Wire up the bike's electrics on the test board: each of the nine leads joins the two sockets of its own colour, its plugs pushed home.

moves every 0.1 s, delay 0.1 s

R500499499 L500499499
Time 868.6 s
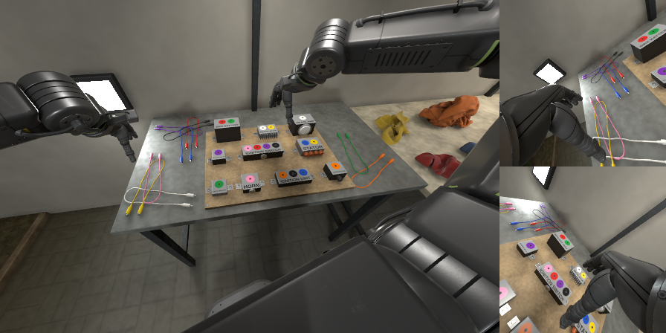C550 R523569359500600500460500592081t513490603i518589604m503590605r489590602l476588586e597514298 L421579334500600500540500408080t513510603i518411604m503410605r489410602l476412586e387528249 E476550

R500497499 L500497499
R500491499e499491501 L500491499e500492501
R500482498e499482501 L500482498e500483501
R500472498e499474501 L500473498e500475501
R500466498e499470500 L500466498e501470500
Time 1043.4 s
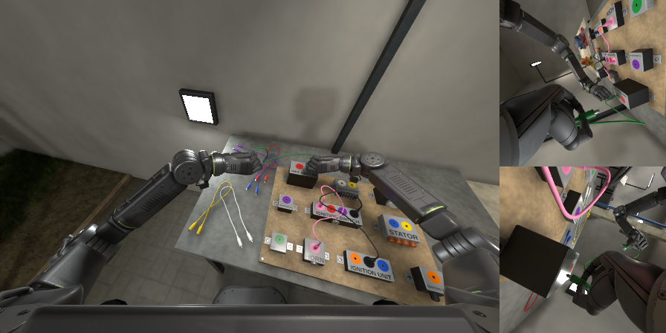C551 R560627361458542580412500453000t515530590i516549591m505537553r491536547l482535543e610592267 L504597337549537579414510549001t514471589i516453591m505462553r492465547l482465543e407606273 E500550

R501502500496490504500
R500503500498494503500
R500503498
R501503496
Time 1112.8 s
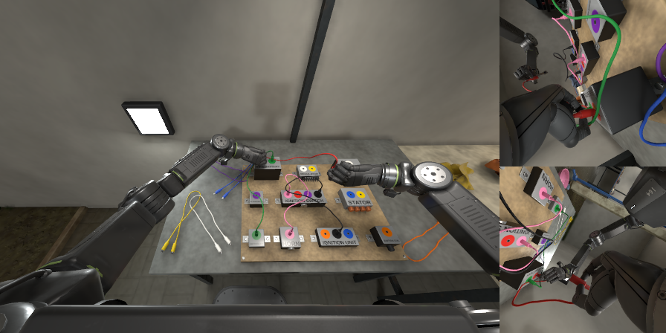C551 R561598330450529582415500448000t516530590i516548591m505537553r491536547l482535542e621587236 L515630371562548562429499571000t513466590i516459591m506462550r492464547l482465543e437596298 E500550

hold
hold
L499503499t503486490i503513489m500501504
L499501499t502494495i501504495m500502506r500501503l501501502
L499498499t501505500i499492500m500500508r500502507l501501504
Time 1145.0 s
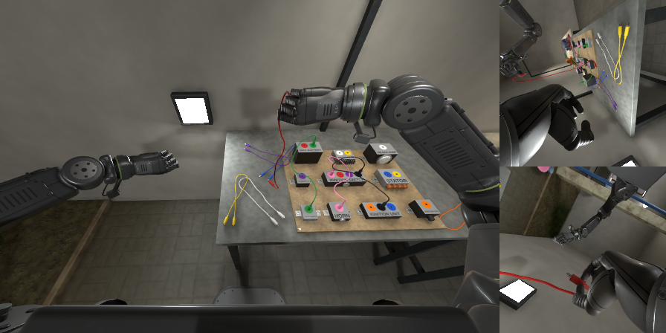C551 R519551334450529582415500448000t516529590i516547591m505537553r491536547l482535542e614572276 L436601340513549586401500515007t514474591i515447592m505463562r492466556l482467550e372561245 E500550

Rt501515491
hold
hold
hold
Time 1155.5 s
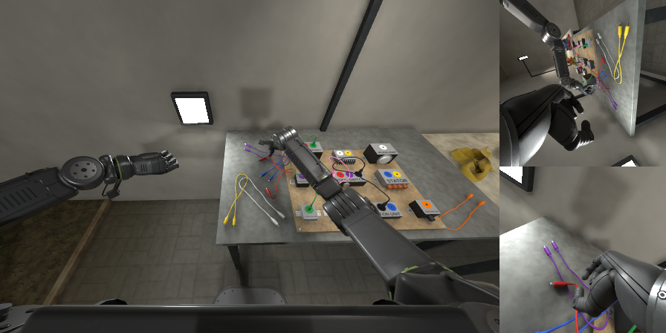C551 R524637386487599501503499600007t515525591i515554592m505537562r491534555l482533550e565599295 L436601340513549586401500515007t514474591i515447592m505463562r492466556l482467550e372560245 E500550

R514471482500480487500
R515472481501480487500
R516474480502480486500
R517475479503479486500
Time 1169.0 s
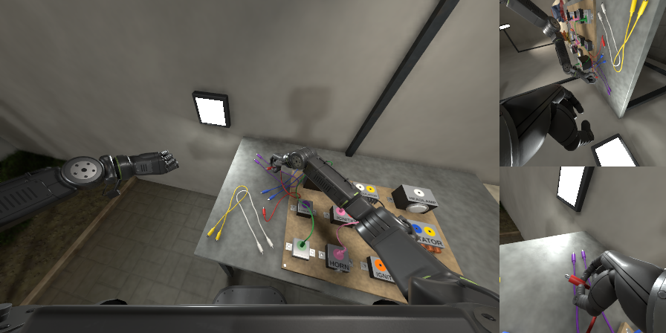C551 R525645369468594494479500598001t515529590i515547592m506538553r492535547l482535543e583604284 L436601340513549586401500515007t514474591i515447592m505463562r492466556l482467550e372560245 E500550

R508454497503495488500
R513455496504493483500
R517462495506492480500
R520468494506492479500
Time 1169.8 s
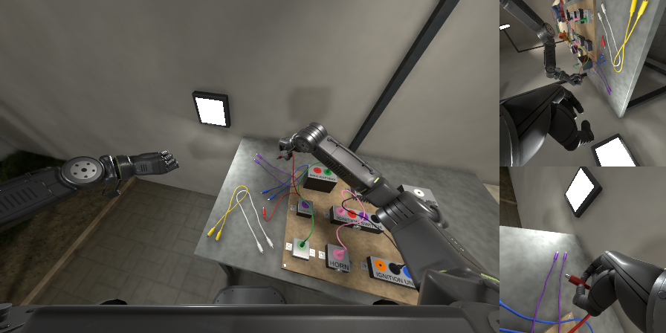C551 R537624366508600505464498593001t515529590i515547592m506538553r492535547l482535543e593592287 L436601340513549586401500515007t514474591i515447592m505463562r492466556l482467550e372560245 E500550

R527488492509491479500
R528490491510492479500
R528492491510492480500
R529493491511492480500
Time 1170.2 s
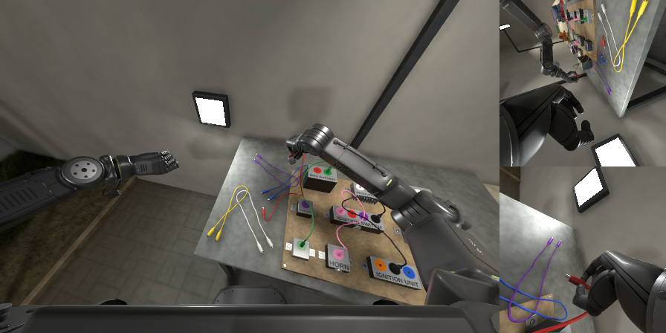C551 R547620364530594518454498589001t515529590i515547592m506538553r492535547l482535543e599588285 L436601340513549586401500515007t514474591i515447592m505463562r492466556l482467550e372560245 E500550

R528494491511491481500
R528495491512491481500
R528496491512491481500
R528497491513492481500
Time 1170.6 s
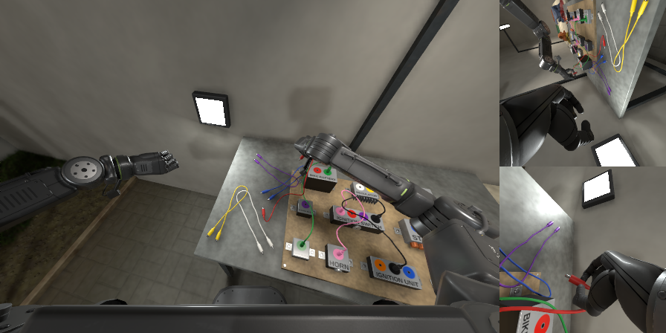C551 R556618362547582533445498584001t515529590i515547592m506538553r492535547l482535543e606586279 L436601340513549586401500515007t514474591i515447592m505463562r492466556l482467550e372561245 E500550

R527498491513492482500
R526500492514492482500
R524501492514492482500
R522504492514492483500
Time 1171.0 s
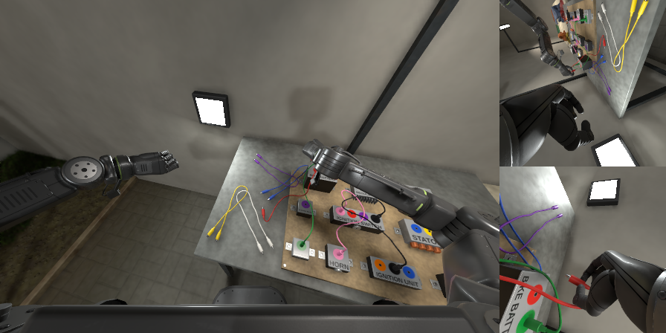C551 R565617360559564550437497578001t515529590i515547592m506538553r492535547l482535543e612585272 L436601340513549586401500515007t514474591i515447592m505463562r492466556l482467550e372561245 E500550

R518505493514492485500
R514506494512493487500
R510507496510494489500
R507507497508496492500
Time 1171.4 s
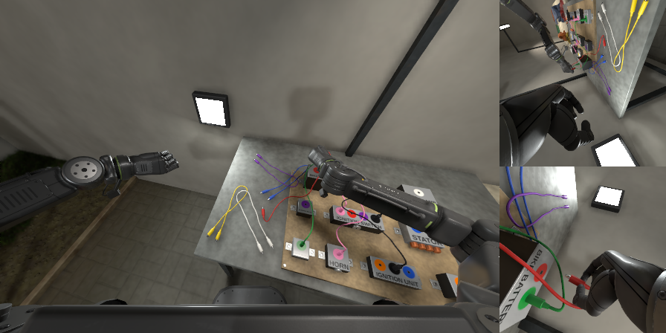C551 R570619359563546563430497572001t515529590i515547592m506538553r492535547l482535543e615585266 L436601340513549586401500515007t514474591i515447592m505463562r492466556l482467550e371561245 E500550

R505508498506497494500
R503509498
R502507498
hold
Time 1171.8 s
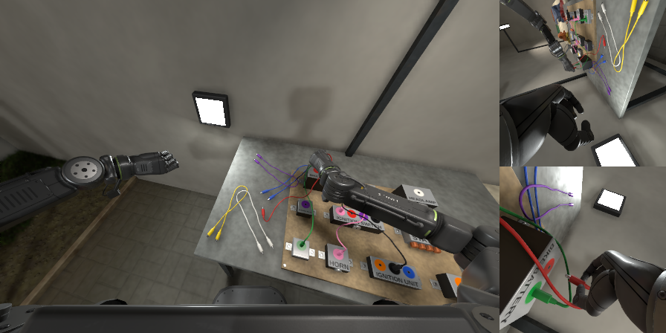C551 R572621359563540567428497570001t515529590i515547592m506538553r492535547l482535543e615586265 L436601340513549586401500515007t514474591i515447592m505463562r492466556l482467550e372561245 E500550

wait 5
R500499500
hold
hold
R500499499
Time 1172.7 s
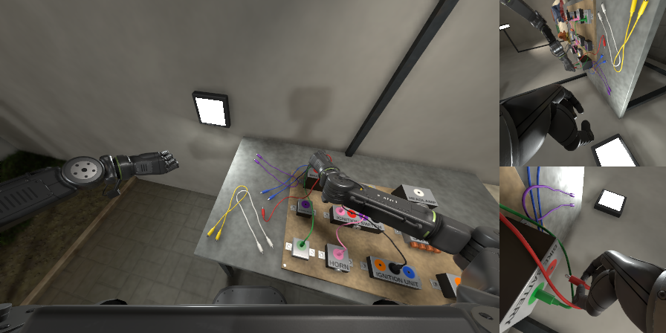C551 R572622359563540567428497570001t515529590i515547592m506538553r492535547l482535543e615587265 L436601340513549586401500515007t514474591i515447592m505463562r492466556l482467550e372561245 E500550

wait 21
R500504498501500501500
R500508498502500501500
R500512498502501501500
R500513498502501501500
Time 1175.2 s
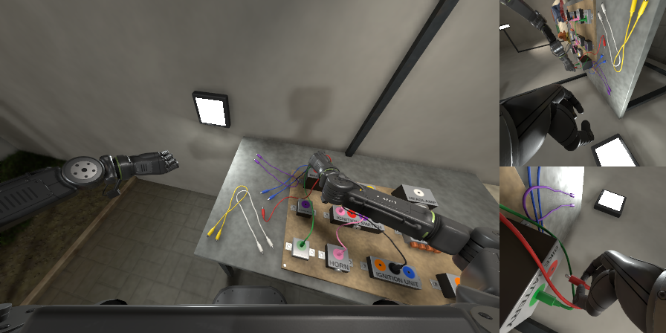C551 R572623359563539567428496570001t515529590i515547592m506538553r492535547l482535543e614588264 L436601340513549586401500515007t514474591i515447592m505463562r492466556l482467550e372561245 E500550

R500512498
R500509498501500501500e499502501
hold
hold
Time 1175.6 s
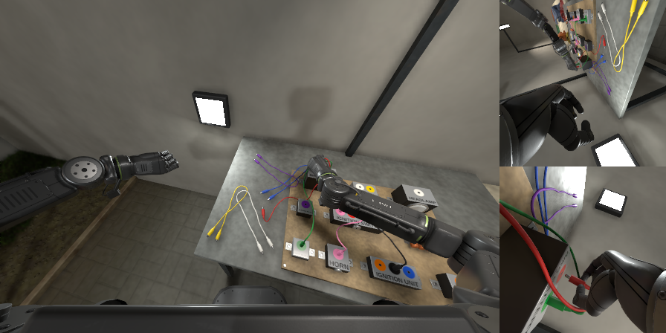C551 R571627358563539567429494570001t515529590i515547592m506538553r492535547l482535543e614589264 L436601340513550586401500515007t514474591i515447592m505463562r492466556l482467550e372561245 E500550

hold
hold
hold
R500500500498499497500
R499501501497498495500
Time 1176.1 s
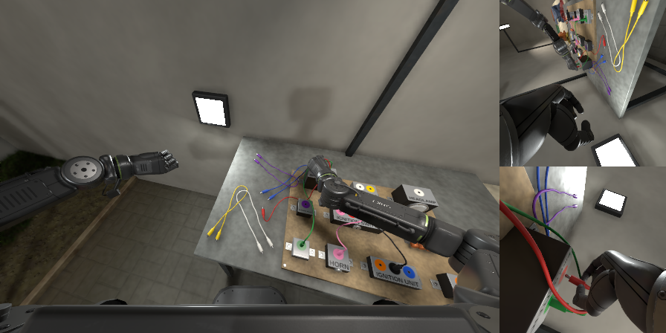C551 R571627359563539567429495570001t515529590i515547592m506538553r492535547l482535543e614589264 L436601340513549586401500515007t514474591i515447592m505463562r492466556l482467550e372560245 E500550

R499503501497498495500
R499504500
R500504497499500499500
R500504496
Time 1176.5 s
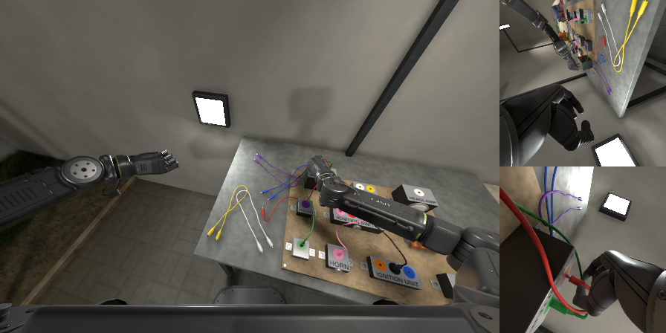C551 R571628359564538567427500569001t514529590i515547592m506538553r492535547l482535543e614589265 L436601340513549586401500515007t514474591i515447592m505463562r492466556l482467550e372560245 E500550

R500505496
R501506497
hold
hold
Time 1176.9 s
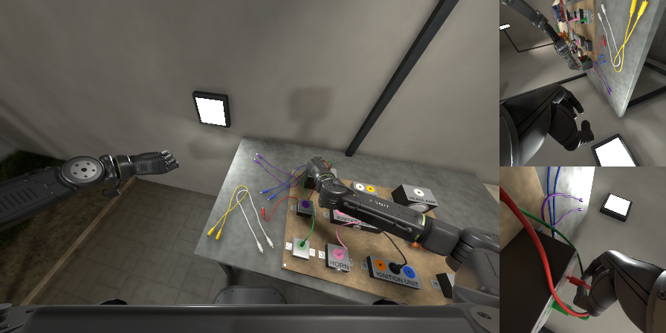C551 R571629358564538567428500569000t513529590i515547592m506538553r492535547l482535543e614589265 L436601340513549586401500515007t514474591i515447592m505463562r492466556l482467550e372561245 E500550

hold
hold
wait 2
R502504498t504519488i504481486r500501500
Rt505525482i506477480
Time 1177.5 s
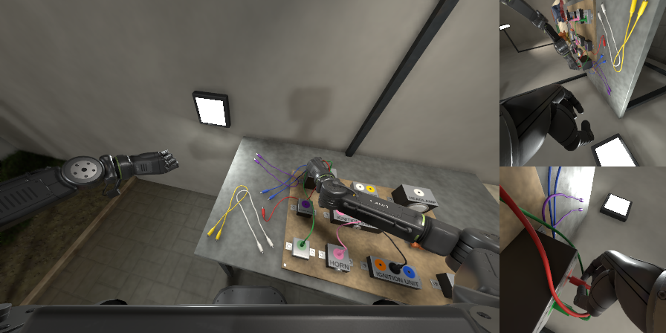C551 R571629358564538567428500569000t513530590i515548592m506538553r492535547l482535543e614589265 L436601340513549586401500515007t514474591i515447592m505463562r492466556l482467550e372561245 E500550

R502506497i506476479
R503508497
R503509497t506525481
R503509497
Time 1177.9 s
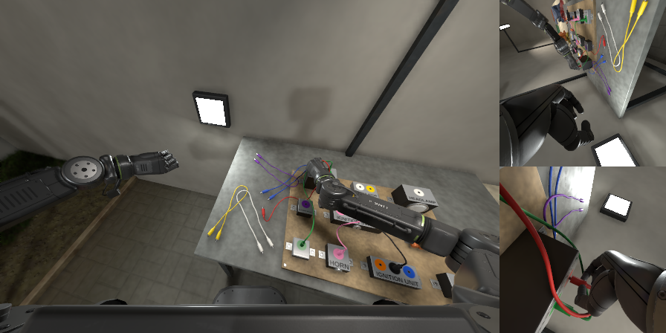C551 R571630358564538567428500569000t513531590i515548592m506538553r492536547l482535543e614590265 L436601340513549586401500515007t514474591i515447592m505463562r492466556l482467550e372561245 E500550

R503507497
hold
hold
hold
R501502499t505521485i505477482r499500499
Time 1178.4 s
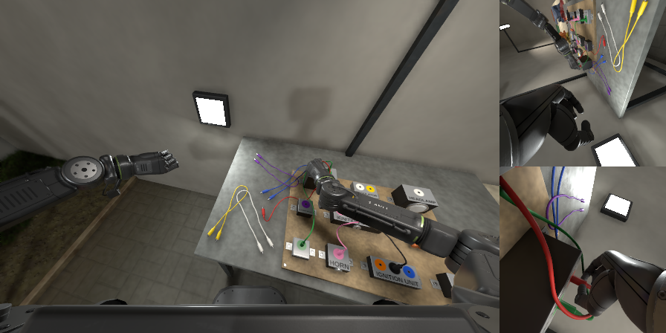C551 R572631358564538567428499569000t513531590i515549592m506538553r492536547l482535543e614590265 L436601340513549586401500515007t514474591i515447592m505463562r492466556l482467550e372561245 E500550

R500499499t504517489i504480487l500501499
R500498499t503513493i503484491
R501496499t503510495i503487493
R501495499t502508496i502489495
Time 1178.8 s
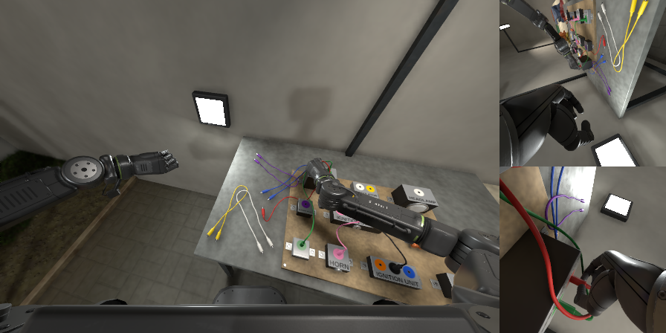C551 R571630358564538567428500569000t514530590i515548592m506538553r491536546l482536542e613590265 L436601340513550586401500515007t514474591i515447592m505463562r492466556l482467550e372561245 E500550

R501495499t502507496i502490495l500500501
R501495499t501507497i502492496
Rt500506497i500492496
Ri500493496
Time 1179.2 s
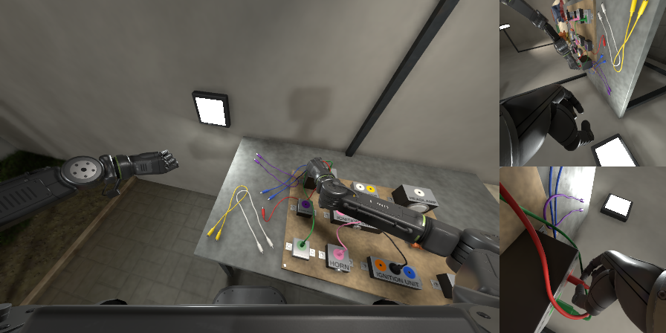C551 R571629358564538567428500569001t516529591i517548593m506538553r491536547l481536543e613589264 L436601340513550586401500515007t514474591i515447592m505463562r492466556l482467550e371560244 E500550

Rt499506497r500500501l501499500
Ri501494497m500500501
Rt499505498l501499501
Rt499503499i501496498m500500502r500500501
R501499499t498494501i499507500m500499504r501498502l501499503
R499497497t496485501i497518499m500498506r501497504l501499505
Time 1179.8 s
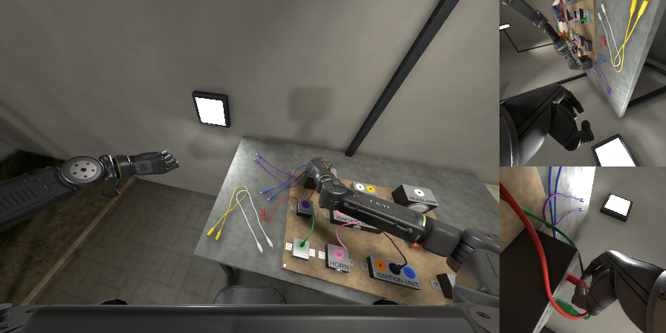C551 R571629358564538567428500569002t516528591i516548593m506538554r491536548l482534544e613589264 L436601340513550586401500515007t514474591i515447592m505463562r492466556l482467550e371560244 E500550

R496492493t497482500i497521499m500499507r500499504l500499504
R495483488t497486500r500500503
R497472483t499491498m500501503r500500502l500500501
R505463479t500494499r500500502l500500501
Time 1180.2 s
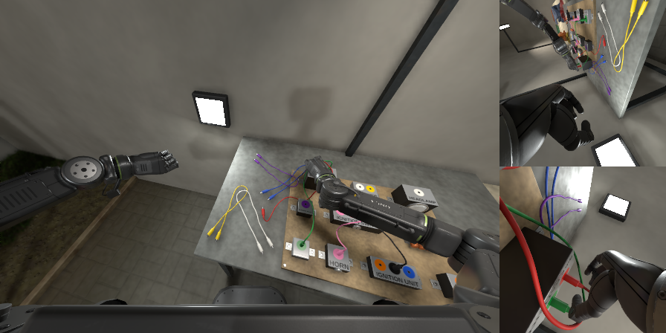C551 R570626356564538567428500569028t512512592i513569592m506536561r492534552l482533548e615588264 L436601340513550586401500515007t514474591i515447592m505463562r492466556l482467550e372560245 E500550

R516457475t500495498l500500501
R528456473t500499500r500500502l500500501
R537459473t500501500
R544464473
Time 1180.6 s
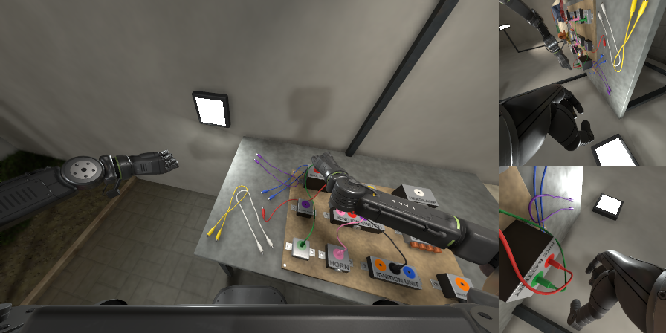C551 R575612348564538567428500569033t512507591i513570592m506537562r492534555l482533549e623576256 L436601340513549586401500515007t514474591i515447592m505463562r492466556l482467550e372561245 E500550

R547468474t500501500l501500501
R547472475
R543477477
R537482481
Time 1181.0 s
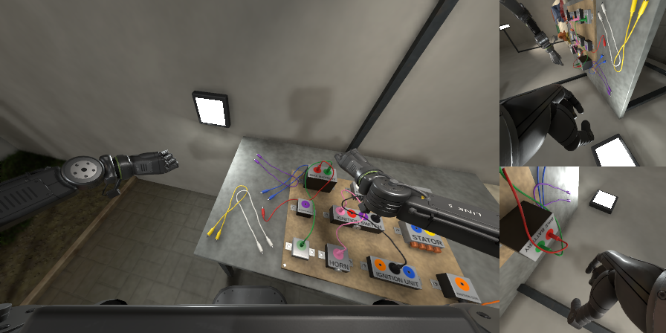C551 R590602340564538567428500569032t512508591i513570592m506537562r492534555l482533550e629557242 L436601340513549586401500515007t514474591i515447592m505463562r492466556l482467550e371561245 E500550

R529487485
R520491490
hold
hold
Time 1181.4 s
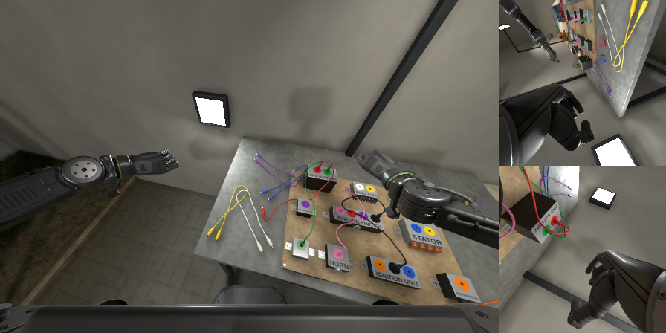C551 R599598336564538567428500569032t512509591i513570592m506537562r492534555l483533550e629548236 L436601341513549586401500515007t514474591i515447592m505463562r492466556l482467550e371561245 E500550

hold
hold
hold
B498497501
B496490503
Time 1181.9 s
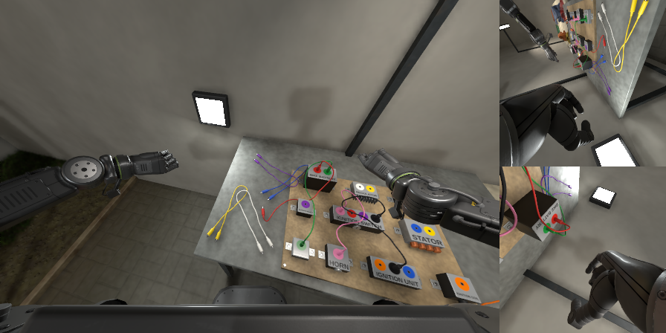C551 R600598335564538567428500569032t512509591i513570592m506537562r492534555l483533550e630548235 L436601340513549586401500515007t514474591i515447592m505463562r492466556l482467550e372561245 E500550

B493482505
B489475507
B486468509
R503500497 B484462511
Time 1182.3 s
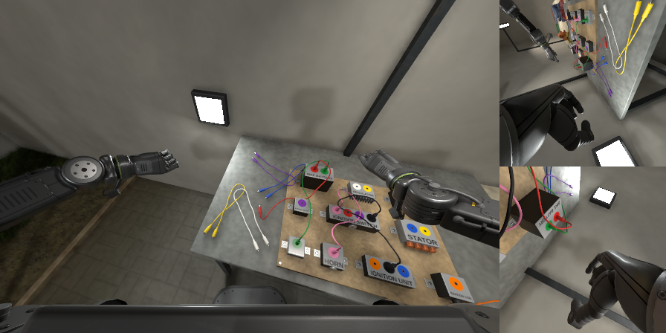C551 R600597335564538567428500569032t512509591i513570592m506537562r492534555l483533550e632548234 L436601340513550586401500515007t514474591i515447592m505463562r492466556l482467550e374560243 E500550

B482456513
B479451514
B477446516
B475441517
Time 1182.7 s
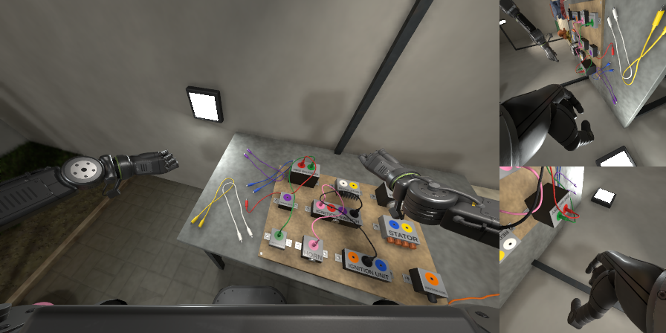C551 R600597335564538567428500569032t512509591i513570592m506537562r492534555l483533550e633548235 L436601340513550586401500515007t514474591i515447592m505463562r492466556l482467550e375561243 E500550

B474438518
B473435519
B473433519
B472432519
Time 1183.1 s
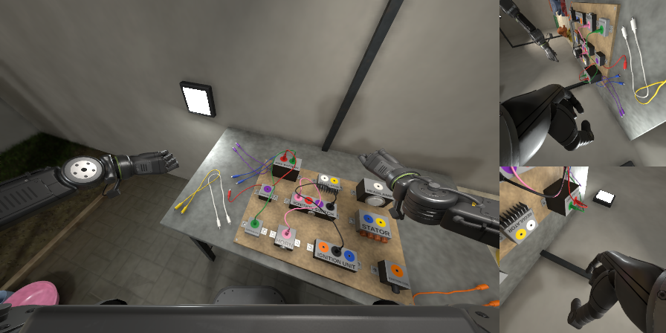C551 R600597335564538567428500569032t512509591i513570592m506537562r492534555l483533550e633548235 L436601340513549586401500515007t514474591i515447592m505463562r492466556l482467550e375561243 E500550

B472432519
B472433520
B473434519
B473437519
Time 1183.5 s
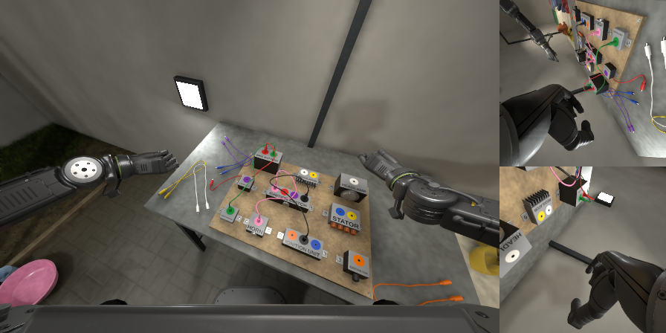C551 R600598335564538567428500569032t512509591i513570592m506537562r492534555l483533550e632548235 L436601341513549586401500515007t514474591i515447592m505463562r492466556l482467550e374561243 E500550

B474440518
B476443517
B478447515
B480453513
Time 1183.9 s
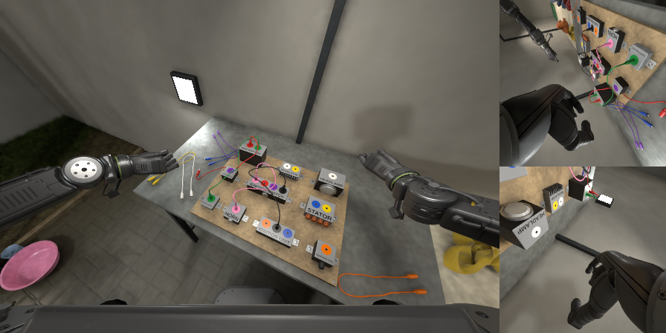C551 R600598336564538567428500569032t512509591i513570592m506537562r492534555l483533550e632548236 L436601341513549586401500515007t514474591i515447592m505463562r492466556l482467550e374561244 E500550

B483459512
B485465510
B488471508
B491478506
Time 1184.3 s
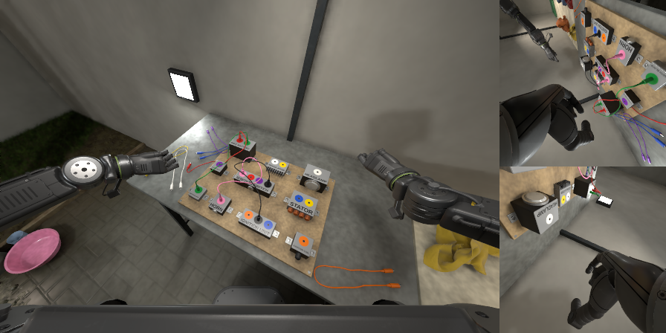C551 R600598336564538567428500569032t512509591i513570592m506537562r492534555l483533550e630548236 L435601341513549586401500515007t514474591i515447592m505463562r492466556l482467550e372561245 E500550

B494486504
B497493502
hold
hold
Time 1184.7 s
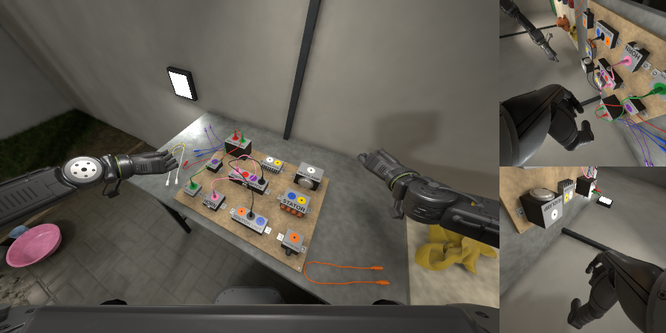C551 R600598336564538567428500569032t512509591i513570592m506537562r492534555l483533550e629548236 L435601341513549586401500515007t514474591i515447592m505463562r492466556l482467550e371561246 E500550

hold
hold
hold
L501493498
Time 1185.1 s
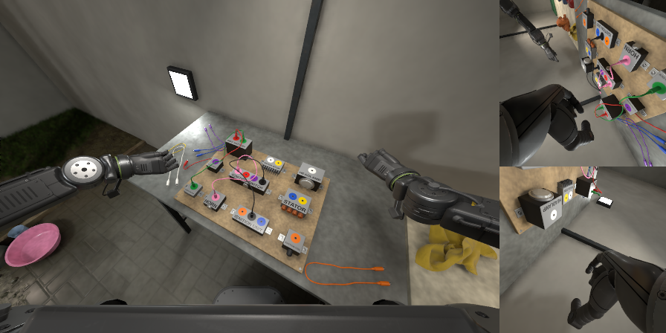C551 R600597335564538567428500569032t512509591i513570592m506537562r492534555l483533550e630548235 L436601340513549586401500515007t514474591i515447592m505463562r492466556l482467550e372561245 E500550

L500488499
L499480499
L499475499
L500475499
